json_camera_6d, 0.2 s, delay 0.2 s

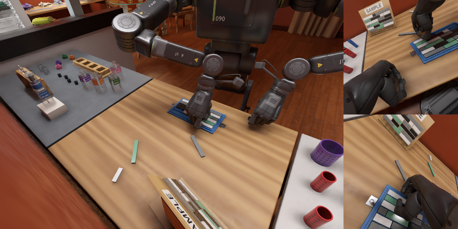R 122 33 656, 20 63 76, -60 69 -41, 9, tips 18 30 107, 18 64 108, 6 44 74, -10 40 66, -21 39 60. L 315 21 664, -7 54 84, 57 -66 48, 3, tips 18 -33 106, 18 -58 108, 7 -44 65, -10 -41 59, -21 -40 53. Base. Camera 490, -6 -74 -67
{"right": {"position": [0.122, 0.033, 0.656], "rotation": [0.778, 0.369, -0.508, -0.597, 0.688, -0.414], "gripper": 0.009, "thumb": [0.018, 0.030, 0.107], "index": [0.018, 0.064, 0.108], "middle": [0.006, 0.044, 0.074], "ring": [-0.010, 0.040, 0.066], "little": [-0.021, 0.039, 0.060]}, "left": {"position": [0.315, 0.021, 0.664], "rotation": [-0.816, -0.516, 0.261, 0.574, -0.664, 0.479], "gripper": 0.003, "thumb": [0.018, -0.033, 0.106], "index": [0.018, -0.058, 0.108], "middle": [0.007, -0.044, 0.065], "ring": [-0.010, -0.041, 0.059], "little": [-0.021, -0.040, 0.053]}, "base": [0.000, 0.000, 0.000]}

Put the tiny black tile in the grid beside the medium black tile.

{"right": {"position": [0.071, 0.046, 0.621], "rotation": [0.625, 0.446, -0.640, -0.743, 0.591, -0.313], "gripper": 0.009, "thumb": [0.018, 0.030, 0.107], "index": [0.018, 0.064, 0.108], "middle": [0.006, 0.043, 0.074], "ring": [-0.010, 0.040, 0.066], "little": [-0.022, 0.040, 0.059]}, "left": {"position": [0.274, 0.006, 0.652], "rotation": [-0.820, -0.503, 0.275, 0.570, -0.670, 0.475], "gripper": 0.000, "thumb": [0.017, -0.036, 0.104], "index": [0.020, -0.053, 0.106], "middle": [0.007, -0.044, 0.065], "ring": [-0.010, -0.042, 0.058], "little": [-0.021, -0.041, 0.053]}, "base": [0.000, 0.000, 0.000]}
